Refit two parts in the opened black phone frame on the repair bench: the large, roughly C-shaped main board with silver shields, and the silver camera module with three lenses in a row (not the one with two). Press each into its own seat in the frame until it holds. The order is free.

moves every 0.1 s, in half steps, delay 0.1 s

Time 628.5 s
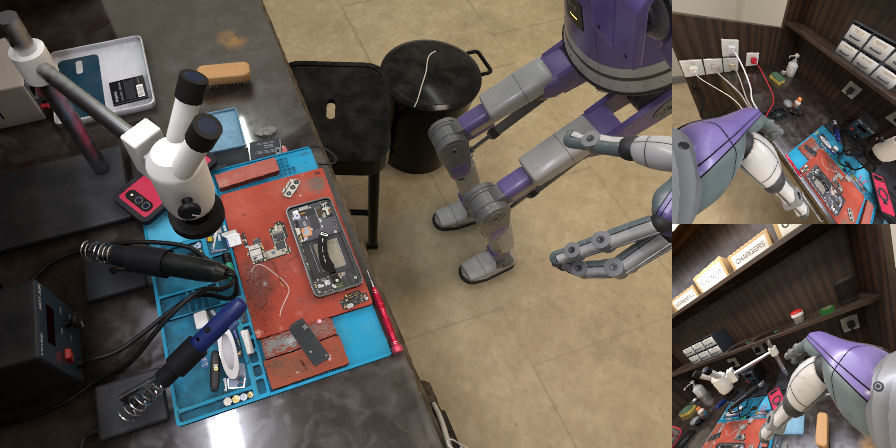C559 R474588440507547412402487485096t515488623i521606624m504606625r487607622e521625529 L556598315432565535517468593096t515512623i521394624m504394625r487393622e642616324

hold
Lm500502500
Li498500500m500519499r500511501
Li496500500m500544485r500542494
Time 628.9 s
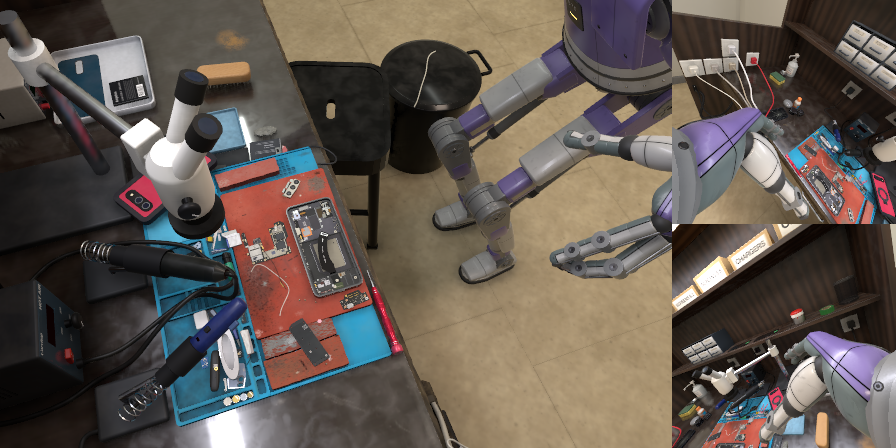C559 R474588440507547412402487485096t515488623i521606624m504606625r487607622e521625529 L556598315432565535517468593096t515512623i521394624m504396625r487394622e642616324

Li495500500m502554462r502563467
Lm502539457r503549448
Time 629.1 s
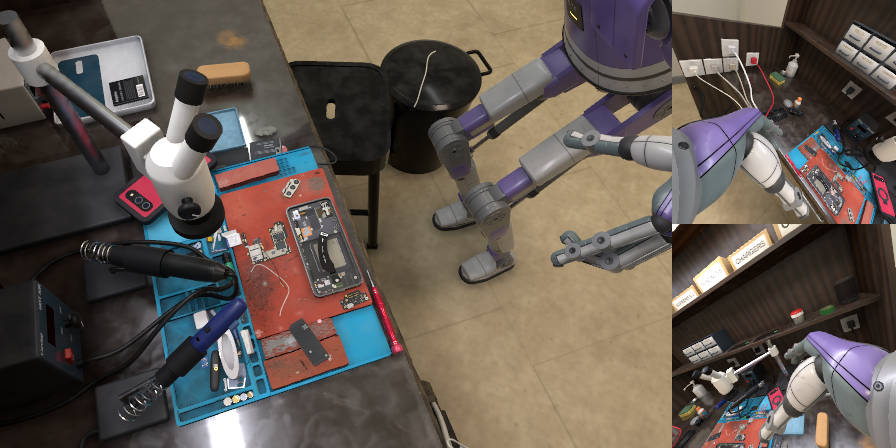C559 R474588440507547412402487485096t515488623i521606624m504606625r487607622e521625529 L556598315432565535517468593085t515512623i518395624m504429616r487425619e642616324

Li498500500m502516470r502522457
Lr501503478
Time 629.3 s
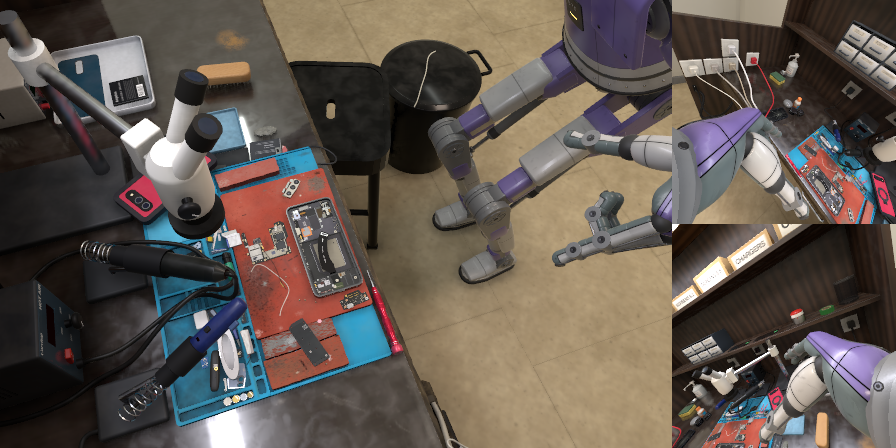C559 R474588440507547412402487485096t515488623i521606624m504606625r487607622e521625529 L556598315432565535517468593072t515512623i516396624m506455585r490460580e642616324

Lm500501494r500500492
Li500501500m500500496
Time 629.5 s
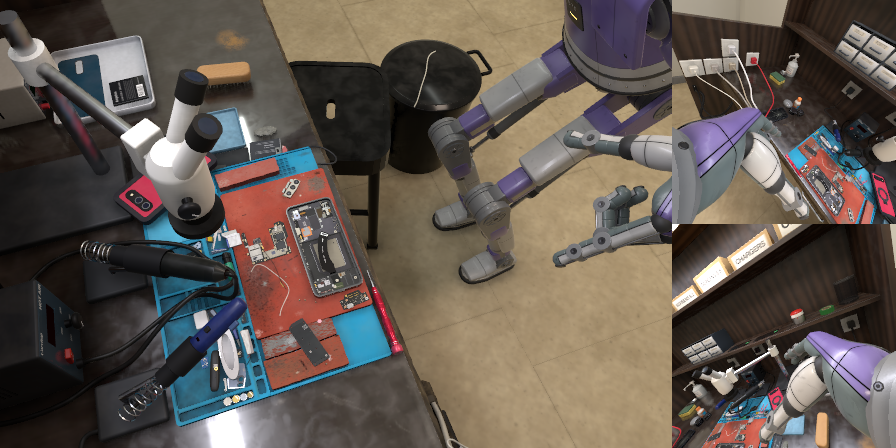C559 R474588440507547412402487485096t515488623i521606624m504606625r487607622e521625529 L556598315433565535517468593072t515512623i515395624m506456578r490461568e642616324

L493506505496504500500t500494501i500506501m500500497
L481514513487508499500t500489501i500511501
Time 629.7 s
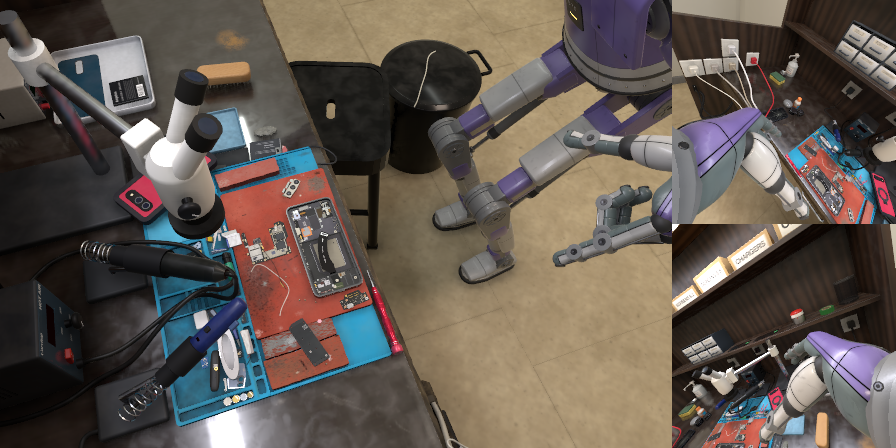C559 R474587440507547412402487485096t515488623i521606624m504606625r487607622e521625529 L556598315433565535518468593071t515512623i515396624m506456575r490460566e642616324

L469522520480512499500t500488501i500514498
L460530525474516499500t500489499i500514492
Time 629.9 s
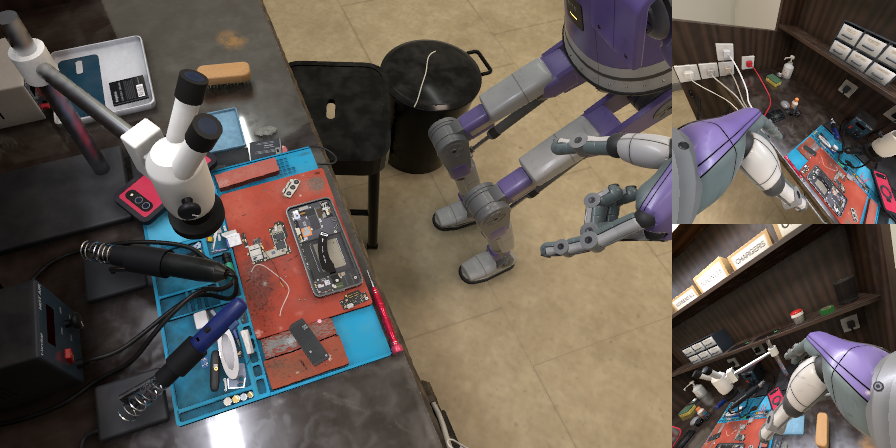C559 R474587440507547412402487485096t515488623i521606624m504606625r487607622e521625529 L553600317434568533521474594058t515504624i515404625m506456575r490460566e642617325

L457532529471518498500t500489493i500514484
L456534531471520498500t500487485i500511486
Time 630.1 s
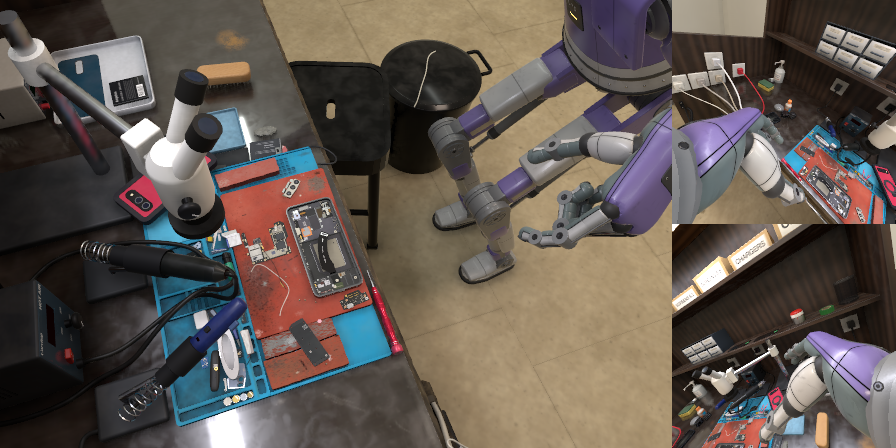C559 R474588440507547412402487485096t515488623i521606624m504606625r487607622e521625529 L549604320437572530527484595046t515497624i516415619m506456574r490460566e642617325

L457532529471518498500t500490484i501510491
L457532529471518498500t501492489i502510497
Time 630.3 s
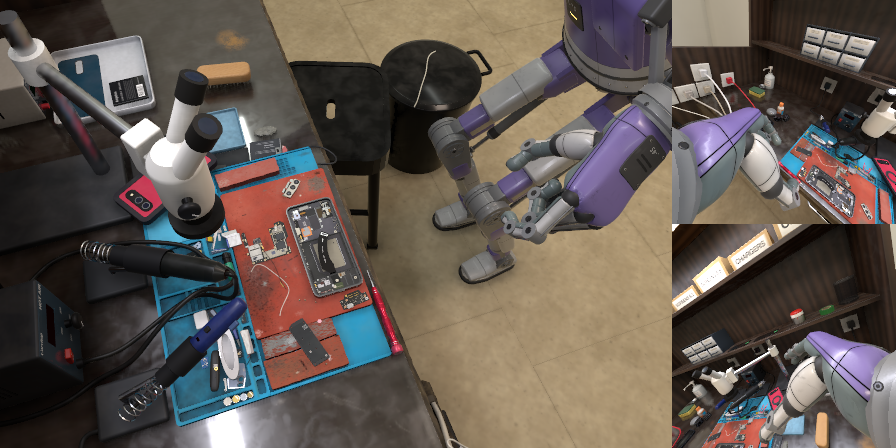C559 R474588440507547412402487485096t515488623i521606624m504606625r487607622e521625529 L544607323440575527534494594032t516487614i516423609m506456574r490460566e642616324

L456532531471520498500t501489495i501505499
L458532531472520500500t501490498i500505500
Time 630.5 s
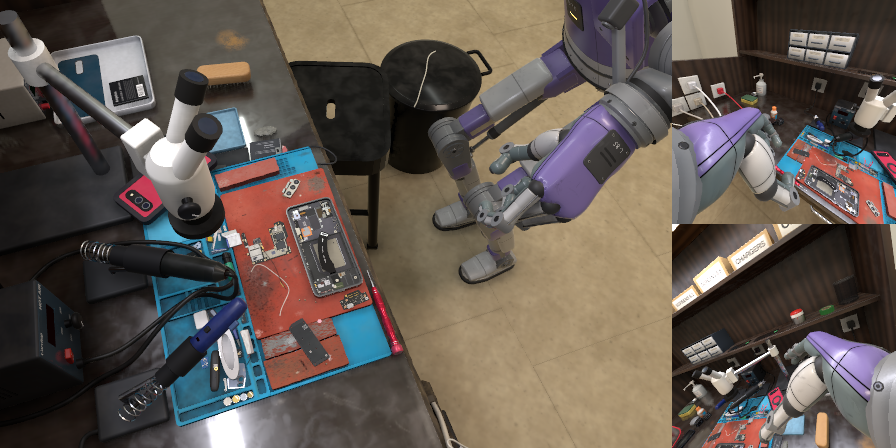C559 R474588440507547412402487486096t515488623i521606624m504606625r487607622e521625529 L539611326443579522541504591025t516483607i517429607m506456574r490460566e641614323

L458534531471518498500t500497500
L458534531471518498500t500501500
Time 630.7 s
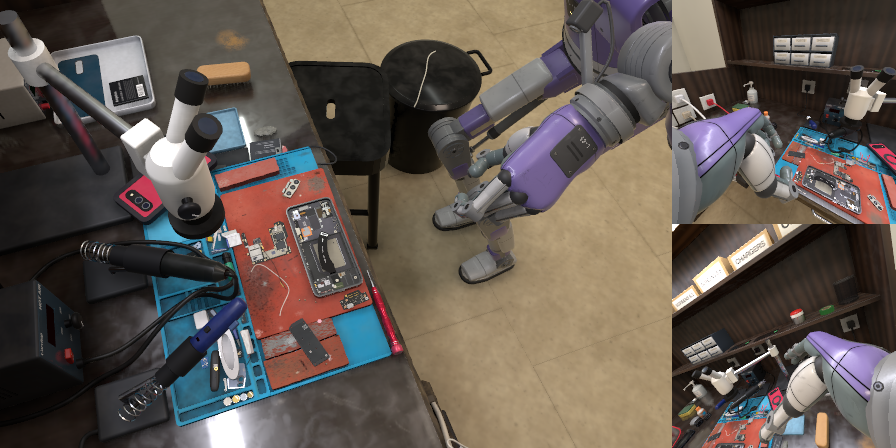C559 R474588440507547412402487486096t515488623i521606624m504606625r487607622e521625529 L535615329445582518548513587017t517476606i517431607m506456574r490460566e640612322

L458534531472518500500t500501500i500501500
L457534529472520500500t501497500
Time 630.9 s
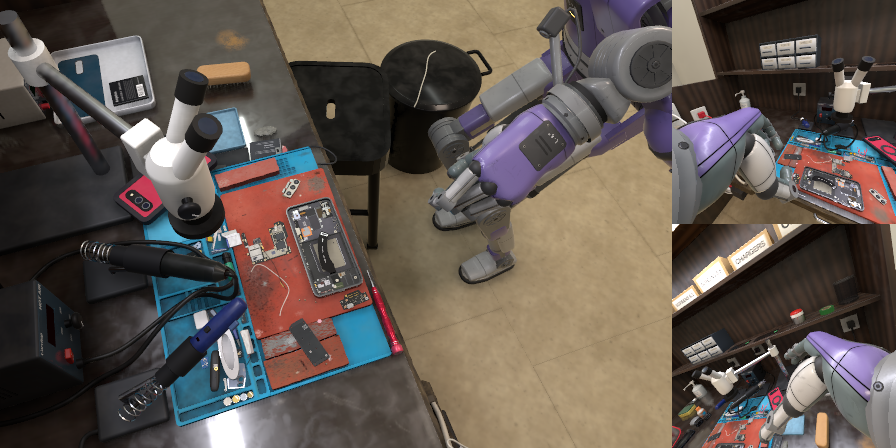C559 R474588440507547412402487486096t515488623i521606624m504606625r487607622e521625529 L530619332447584512554522581018t517477606i517432608m506456574r490460566e637608321

L457532529471520498500t500499500i500502500
L458534531471518498500t500494498i501507497m500500498r500499498
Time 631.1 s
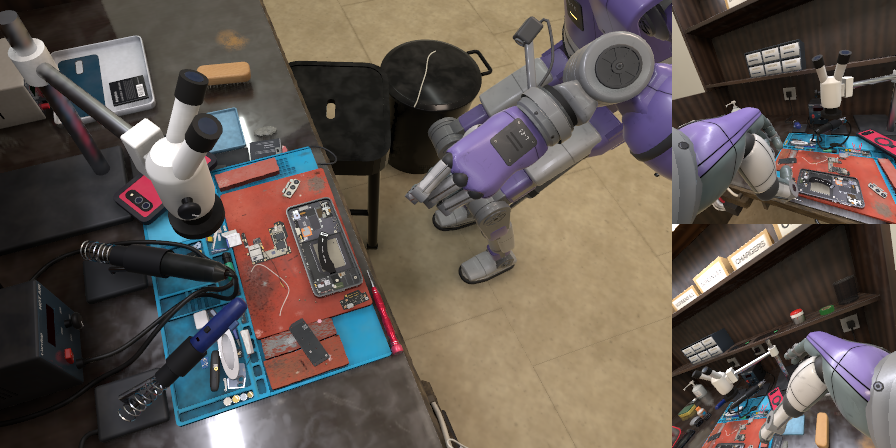C559 R474587440507547412402487486096t515488623i521606624m504606625r487607622e521625529 L525623335448585507560530574016t517475606i517432608m506456574r490460566e634604319

L458534531471518498500t500499500i500501500m500501500r500499500
L458534531471518498500t501494499i501504499m500500498r500500499
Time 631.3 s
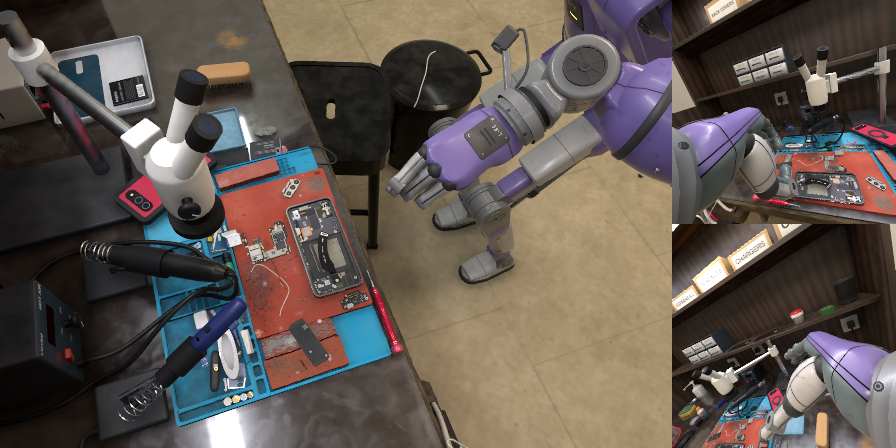C559 R474588440507547412402487486096t515488623i521606624m504606625r487607622e521625529 L521626338449586501565538566012t517473605i518436606m506456573r490460565e629599318

L455536529471518498500t500501501i499497502m500500501r500500501
L453536528473518497500e422458497
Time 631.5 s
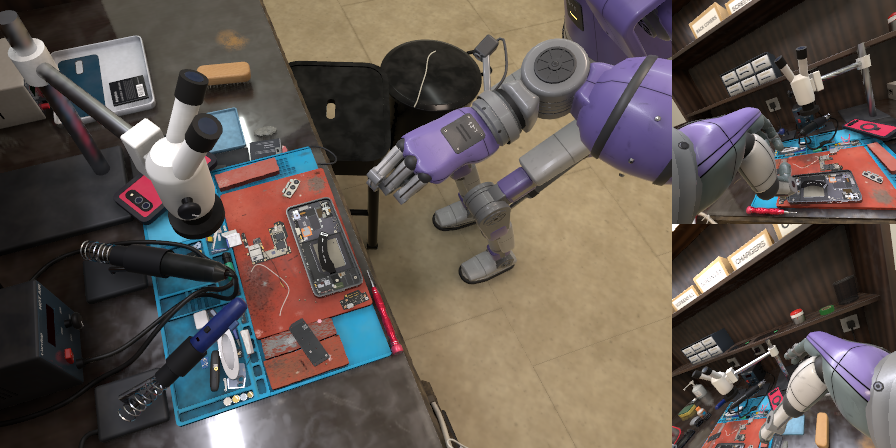C559 R474587440507547412402487486096t515488623i521606624m504606625r487607622e521625529 L516630342450587495570544556009t517471606i518437607m506457573r490460565e622592316

L447540524476520492500e417466501
L439548520478520487500e405464509
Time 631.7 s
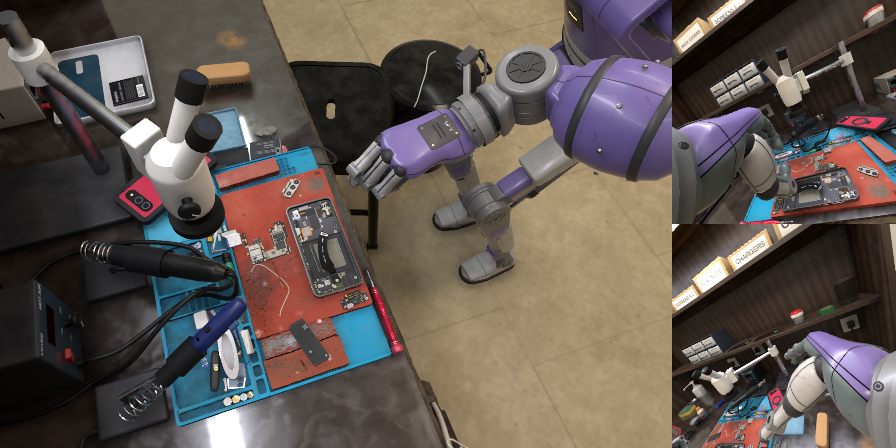C559 R474588440507547412402487486096t515488623i521606624m504606625r487607622e521626529 L510635344451587489575548547012t517473606i517434608m506457574r490460566e613587316

L432554512485518482500e402468517
L427556499494514477500
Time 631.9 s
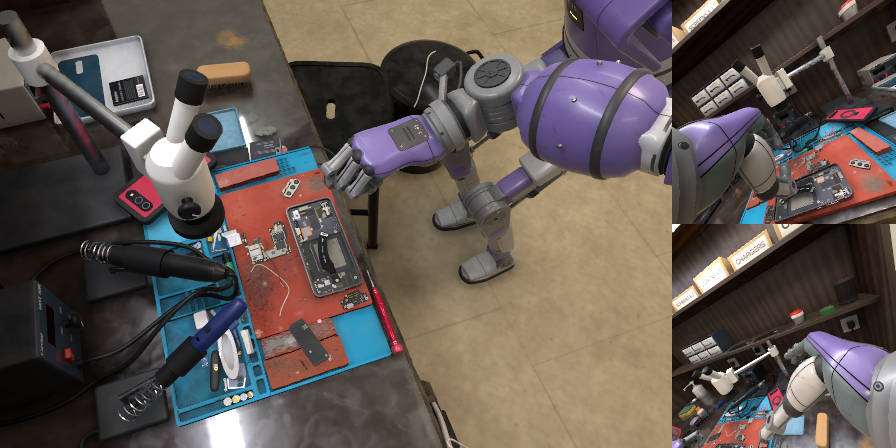C559 R474588440507548412402487486096t515488623i521606624m504606625r487607622e521625529 L503641346456589486581546537013t517473606i517434608m506457574r490460566e602583317

L429552486500510472500
L434548478508504469500
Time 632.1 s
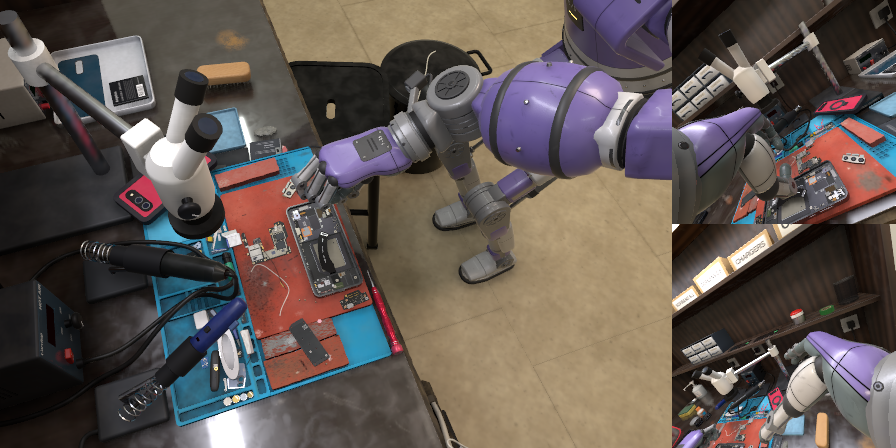C559 R474587440507547412402487486096t515488623i521606624m504606625r487607622e521625529 L496647346464592487586539532013t517473606i517434608m506457574r490460566e592580319

L437546474512500468500
L441542473512500470500
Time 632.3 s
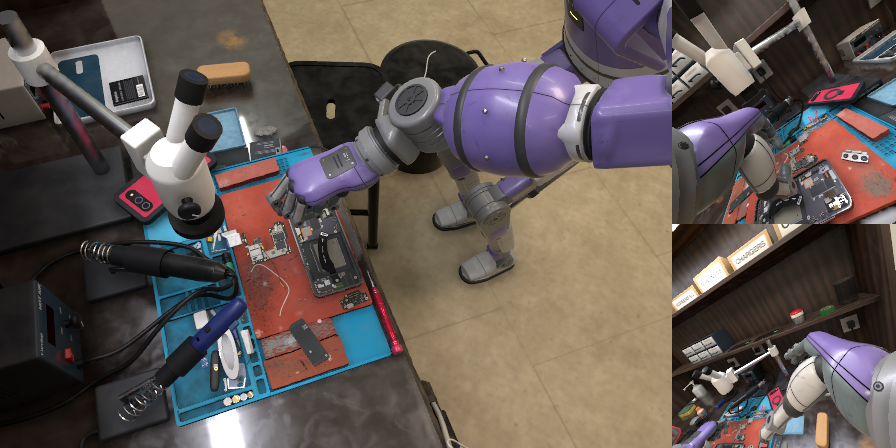C559 R474588440507547412402487486096t515488623i521606624m504606625r487607622e521625529 L489653343475596490591526532013t517473606i517433608m506457574r490460566e583577323

L449532476512500474500e438496534
L462522484508500482500e460512519
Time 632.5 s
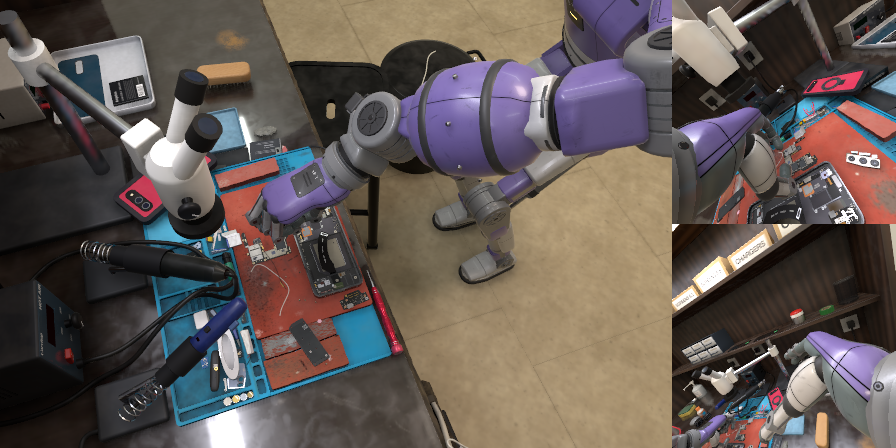C559 R474588440507547412402487486096t515488623i521606624m504606625r487607622e521625529 L483657341487599495593514533013t517473606i517433608m506457574r490460566e575575327

L479512491504500492500e481520505
L492506495501500497500e493518498
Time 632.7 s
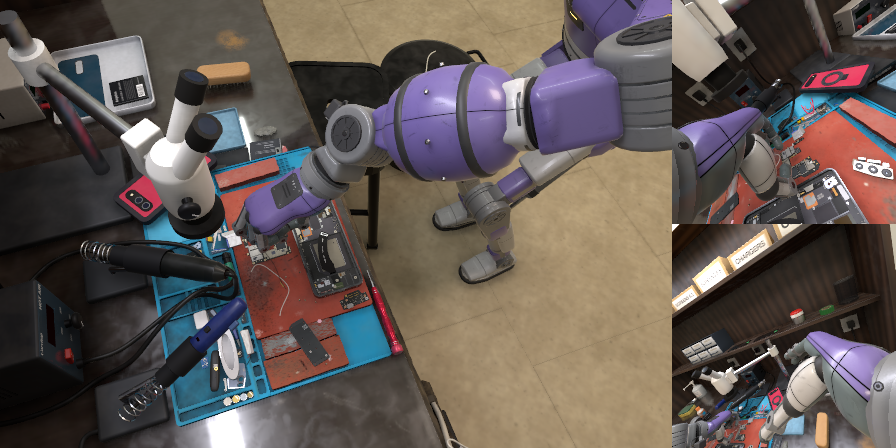C559 R474587440507547412402487486096t515488623i521606624m504606625r487607622e521625529 L479660339493600497594508533013t517473606i517433608m506457574r490460566e570576330

Le501506497
L499498498
